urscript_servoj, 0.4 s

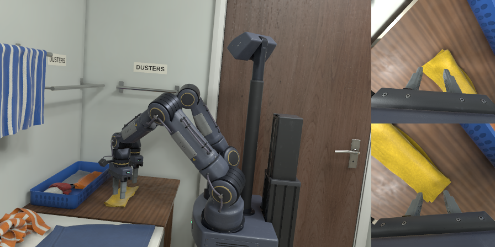R joints -42 46 -53 97 18 52 -59, 487 -184 54, 1 -1 -100, 73 -69 1, 46. L joints -17 46 11 89 -31 58 91, 487 25 53, 1 -1 -100, 73 -69 2, 46. Torso joints 420. Base. Camera 131 1373 552, 8 -99 -13, -99 -9 8
servoj([-0.7286, 0.7982, -0.9188, 1.6911, 0.3206, 0.9011, -1.0220]) # right
rq_move(149) # right
servoj([-0.2950, 0.7969, 0.1976, 1.5520, -0.5371, 1.0152, 1.5900]) # left
rq_move(149) # left
set_torso([0.420])
set_base([0.000, 0.000, 0.0000])

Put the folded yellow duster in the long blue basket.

servoj([-0.7310, 0.8572, -0.9829, 1.6635, 0.4319, 0.9426, -0.8135]) # right
servoj([-0.2282, 0.8266, 0.2812, 1.5299, -0.5937, 1.0397, 1.3091]) # left
set_base([0.000, 0.000, 0.0001])
